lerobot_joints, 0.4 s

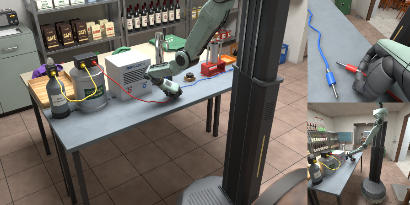R joints 66 24 42 -35 -91 162, 123 -475 5, -20 -31 -93, -83 55 0, 0, tips 22 48 128, 24 72 130, 8 52 78, -13 50 70. Torso joints 822. Base. Camera 757 1101 947, -26 -82 -50, -94 33 -4
{"j1.pos": 66.1, "j2.pos": 24.1, "j3.pos": 42.4, "j4.pos": -35.1, "j5.pos": -91.0, "j6.pos": 162.0, "grip.pos": 0, "thumb_x.pos": 22.5, "thumb_y.pos": 48.1, "thumb_z.pos": 127.9, "index_x.pos": 24.0, "index_y.pos": 72.0, "index_z.pos": 130.3, "middle_x.pos": 8.2, "middle_y.pos": 52.2, "middle_z.pos": 78.2, "ring_x.pos": -13.4, "ring_y.pos": 49.8, "ring_z.pos": 70.2, "t1.pos": 821.9, "forward.pos": 0.0, "left.pos": 0.0, "turn_left.pos": 0.0}

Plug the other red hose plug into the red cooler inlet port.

{"j1.pos": 58.8, "j2.pos": 16.2, "j3.pos": 59.2, "j4.pos": -37.8, "j5.pos": -93.6, "j6.pos": 157.9, "grip.pos": 0, "thumb_x.pos": 23.4, "thumb_y.pos": 54.6, "thumb_z.pos": 124.4, "index_x.pos": 25.0, "index_y.pos": 64.9, "index_z.pos": 126.8, "middle_x.pos": 8.2, "middle_y.pos": 53.8, "middle_z.pos": 76.0, "ring_x.pos": -13.3, "ring_y.pos": 50.5, "ring_z.pos": 68.1, "t1.pos": 821.9, "forward.pos": 0.0, "left.pos": 0.0, "turn_left.pos": 0.0}
